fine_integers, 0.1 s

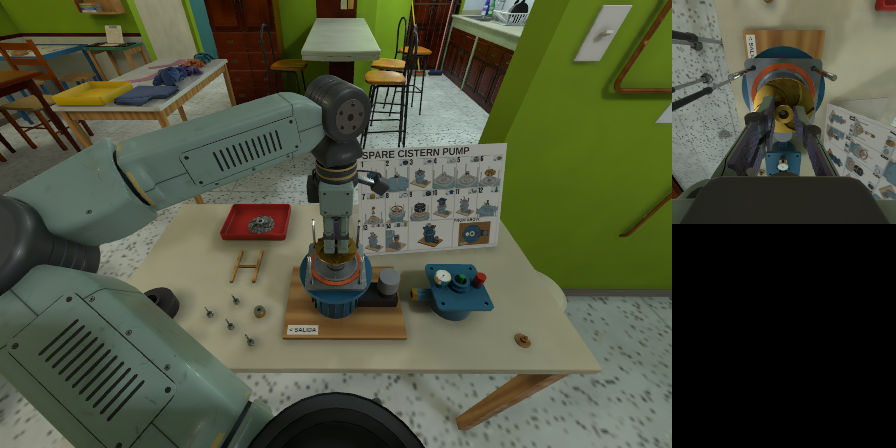R 591 0 225, 0 0 -100, 100 0 0, 24. Base. Head 0 43. Camera 239 0 593, 73 0 -68, 0 -100 0
59099,21,22509,-22206,-22180,22,2400,0,0,0,9,7510

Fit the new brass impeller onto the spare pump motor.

59000,21,22009,-22207,-22185,15,1433,18,-4,-2,9,7501
